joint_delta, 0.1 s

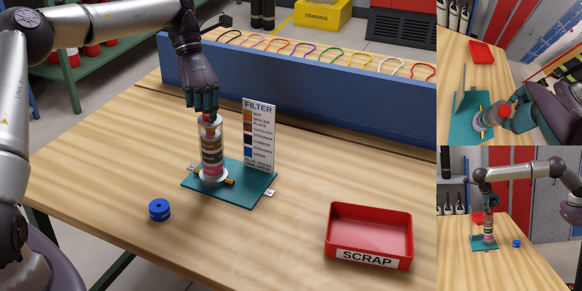R joints -45 67 -60 55 20 98 115, 600 111 209, 0 0 -100, -43 -90 0, 15, tips 14 25 125, 15 67 126, 6 43 74, -10 41 66, -22 39 59. Torso joints 711. Base. Camera -23 -532 762, 58 57 -59, 68 -73 -5

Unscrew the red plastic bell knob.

R444463502596449365366486t502516494i502482493m500500497r500500497l501500498 B500500500
